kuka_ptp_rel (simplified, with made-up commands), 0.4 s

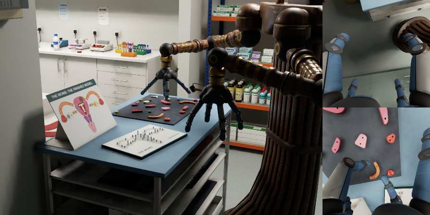R joints 86 78 -96 122 77 -91 -50, 510 -461 135, 0 0 -100, 7 100 0, 50, tips 0 -36 179, 146 0 158, 0 35 178, -146 0 158. L joints 86 78 -83 130 85 -103 132, 479 430 235, 0 0 -100, -2 -100 0, 195, tips 0 110 179, 110 0 179, 0 -110 179, -110 0 179. Torso joints 401. Base. Camera 964 1904 774, -17 -94 -29, -98 17 1

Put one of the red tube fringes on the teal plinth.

R: PTP_REL {A1 -6.79, A2 -5.55, A3 -3.91, A4 1.90, A5 -6.99, A6 -0.33, A7 20.82}
R: GRIP(50.4)
L: PTP_REL {A1 0.08, A2 -0.06, A3 -0.10, A4 0.10, A5 -0.11, A6 0.04, A7 0.01}
SET_torso({t1 1.0})
